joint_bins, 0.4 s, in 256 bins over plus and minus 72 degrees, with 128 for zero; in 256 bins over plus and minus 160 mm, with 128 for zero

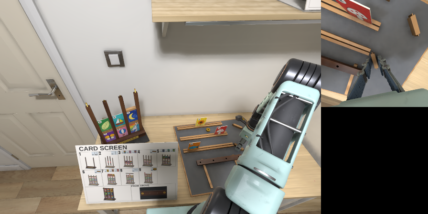R joints 41 63 0 89 -1 28 98, 434 -348 32, 0 -1 -100, 67 -74 1, 24. Torso joints 443. Base. Camera 0 131 830, 69 -4 -72, -5 -100 0

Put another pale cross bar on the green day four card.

128 128 128 128 128 128 128 0 128 128 128 128
